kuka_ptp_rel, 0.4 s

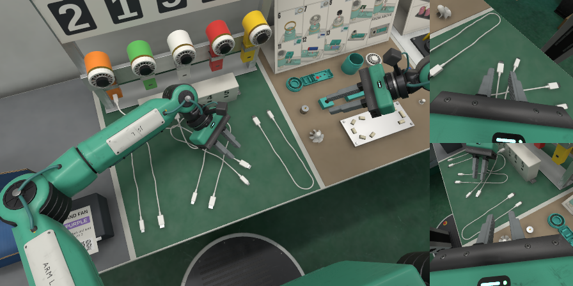R joints 88 91 -85 122 -53 56 -49, 470 -330 180, 26 72 -64, 94 -35 0, 27. L joints 79 20 -90 89 -51 74 -81, 478 -69 63, -59 -49 -64, -64 77 1, 27. Torso joints 539. Base. Camera 253 84 766, 34 -15 -93, -34 -94 3

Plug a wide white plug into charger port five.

L: PTP_REL {A1 -2.39, A2 -1.53, A3 -1.47, A4 1.51, A5 -2.56, A6 -3.69, A7 1.07}
